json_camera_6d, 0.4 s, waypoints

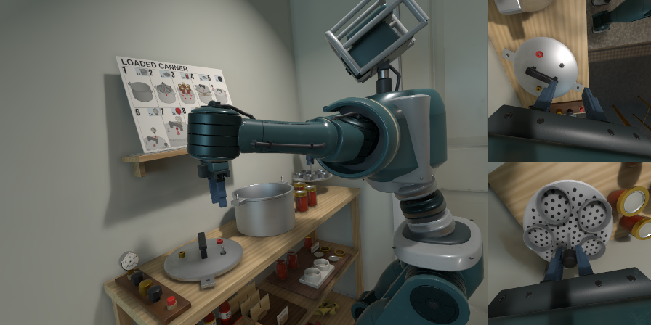R 372 0 1403, 5 97 23, -78 18 -60, 23. L -73 112 728, 13 99 11, 45 4 -89, 50. Base. Camera 397, -12 -98 -13
{"right": {"position": [0.372, 0.000, 1.403], "rotation": [0.625, 0.152, -0.766, -0.780, 0.179, -0.600], "gripper": 0.023}, "left": {"position": [-0.073, 0.112, 0.728], "rotation": [0.882, -0.164, 0.442, 0.455, 0.043, -0.890], "gripper": 0.050}, "base": [0.000, 0.000, 0.000]}

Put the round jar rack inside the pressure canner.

{"right": {"position": [0.279, -0.054, 1.284], "rotation": [0.625, 0.153, -0.766, -0.779, 0.181, -0.600], "gripper": 0.000}, "left": {"position": [-0.073, 0.112, 0.727], "rotation": [0.882, -0.164, 0.443, 0.455, 0.046, -0.889], "gripper": 0.050}, "base": [0.000, 0.000, 0.000]}
